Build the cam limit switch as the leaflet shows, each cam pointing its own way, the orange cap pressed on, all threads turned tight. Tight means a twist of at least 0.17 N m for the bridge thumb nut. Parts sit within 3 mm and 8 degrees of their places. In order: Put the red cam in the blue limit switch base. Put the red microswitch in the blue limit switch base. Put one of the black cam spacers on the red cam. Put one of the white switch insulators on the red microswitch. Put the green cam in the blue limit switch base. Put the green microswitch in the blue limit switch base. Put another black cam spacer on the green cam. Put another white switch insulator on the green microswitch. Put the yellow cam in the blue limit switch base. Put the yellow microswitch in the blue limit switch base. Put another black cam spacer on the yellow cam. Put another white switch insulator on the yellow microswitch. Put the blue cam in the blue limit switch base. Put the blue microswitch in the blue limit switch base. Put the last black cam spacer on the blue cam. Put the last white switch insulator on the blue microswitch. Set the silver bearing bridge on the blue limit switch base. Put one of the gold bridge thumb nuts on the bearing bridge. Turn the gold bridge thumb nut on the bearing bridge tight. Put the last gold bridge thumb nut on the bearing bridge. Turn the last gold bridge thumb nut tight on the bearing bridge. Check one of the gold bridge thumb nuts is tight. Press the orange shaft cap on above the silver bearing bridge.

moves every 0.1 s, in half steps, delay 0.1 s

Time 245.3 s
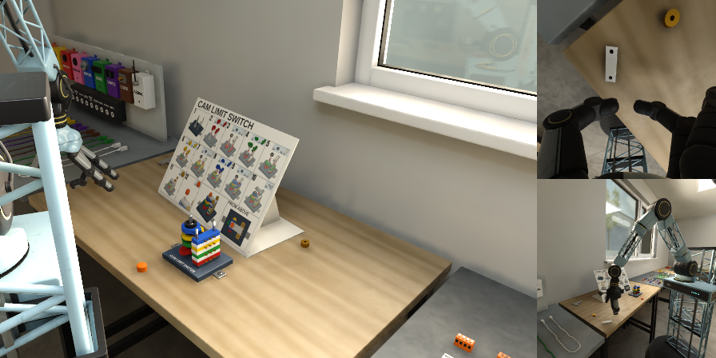C526 R364647536501600499598500517022t500476658i530625657m500521660r470619662e368484469

R473506515r500505496
R490502506502502500500r500505496
R500500502
hold
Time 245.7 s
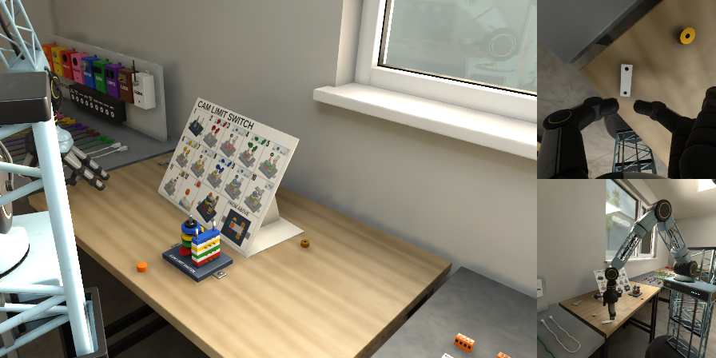C526 R359648539500600500599500514022t500476658i530625657m500521660r470623658e365486470

hold
hold
R498512500e508508510
R498526500e505516518
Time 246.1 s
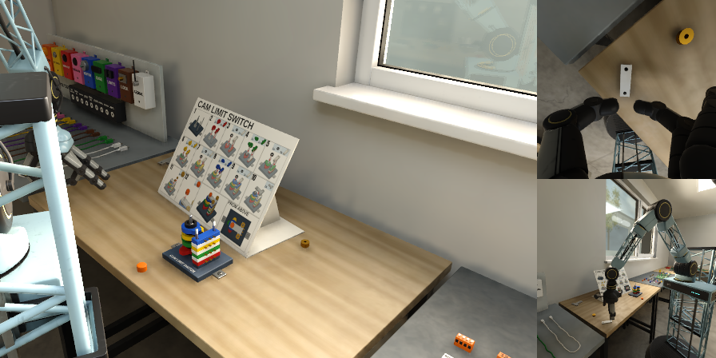C526 R359648539500600500599500514022t500476658i530625657m500521660r470625657e365486470

R498540502
R498542502500502500500
R498532500
R500522500t500502500m500498500
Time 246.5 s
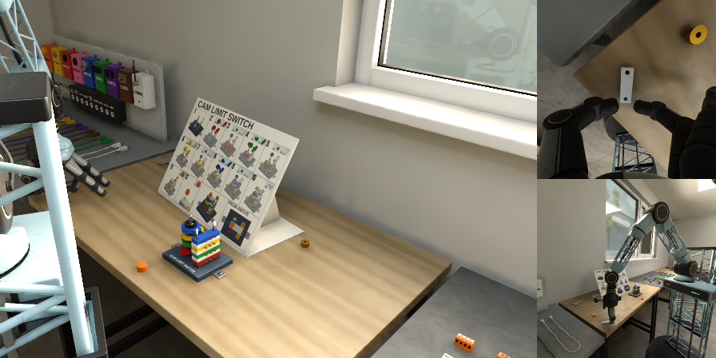C526 R358655539501600500599499514022t500476658i530625657m500521660r470625657e365491475

R500510500t500505500m500495500
R500506500m500495500
Rt500504500m500495500
Rt500504500m500495500
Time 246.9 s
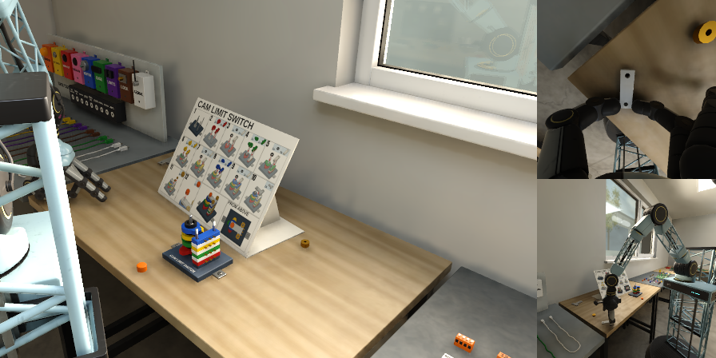C526 R358658540500600500599500514014t500480658i530625657m500517660r470625657e365491476

Rt500500499i500499501m500498498r500499501
Rt500501498i500496504m500495497r500495504
Ri500493506r500493506
Rt500503498i500493506m500494498r500493506
